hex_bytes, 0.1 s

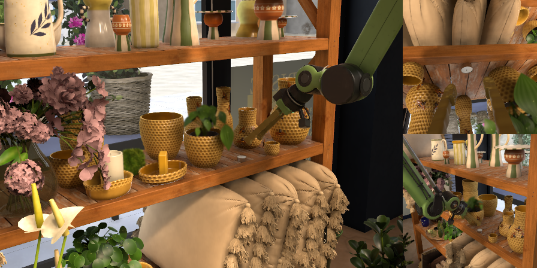R 155 365 1390, -56 72 42, -60 0 -80, 49. Camera 450, 0 25 97, 100 1 0

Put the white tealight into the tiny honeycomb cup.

8008008008008008007E7
